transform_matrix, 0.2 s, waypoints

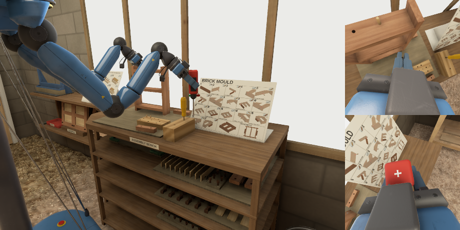R 641 -417 278, 51 -50 -70, -70 -71 0, 46. L 700 50 303, 61 -21 -76, -30 -95 1, 6. Base. Camera -122 -1107 455, 63 71 -30, 74 -67 -3
right matrix: 0.498 -0.704 0.506 0.641 -0.492 -0.710 -0.505 -0.417 0.714 0.003 -0.700 0.278; gripper: 0.046
left matrix: 0.730 -0.303 0.612 0.700 -0.222 -0.953 -0.207 0.050 0.646 0.015 -0.763 0.303; gripper: 0.006
base: 0.000 0.000 0.000

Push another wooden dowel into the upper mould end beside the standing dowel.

right matrix: 0.498 -0.705 0.506 0.640 -0.491 -0.710 -0.505 -0.417 0.715 0.003 -0.699 0.279; gripper: 0.037
left matrix: 0.733 -0.291 0.615 0.719 -0.213 -0.957 -0.199 0.085 0.646 0.015 -0.763 0.344; gripper: 0.000
